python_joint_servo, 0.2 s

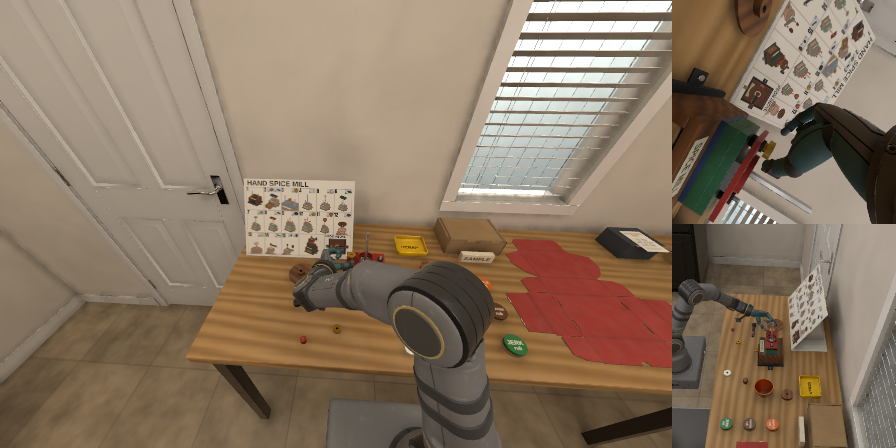R joints -23 21 22 119 -107 63 58, 504 165 150, 56 -76 -34, 81 59 0, 28, tips 13 12 105, 13 68 105, 5 37 62. Torso joints 538. Base. Camera 25 165 662, 78 5 -63, 6 -100 0
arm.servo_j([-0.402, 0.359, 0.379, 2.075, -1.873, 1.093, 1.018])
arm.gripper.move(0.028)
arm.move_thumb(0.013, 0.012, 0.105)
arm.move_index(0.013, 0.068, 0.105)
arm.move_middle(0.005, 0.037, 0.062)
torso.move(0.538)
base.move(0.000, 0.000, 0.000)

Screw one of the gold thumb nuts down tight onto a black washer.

arm.servo_j([-0.386, 0.366, 0.365, 2.081, -1.902, 1.076, 1.037])
arm.gripper.move(0.022)
arm.move_thumb(0.013, 0.015, 0.104)
arm.move_index(0.013, 0.063, 0.105)
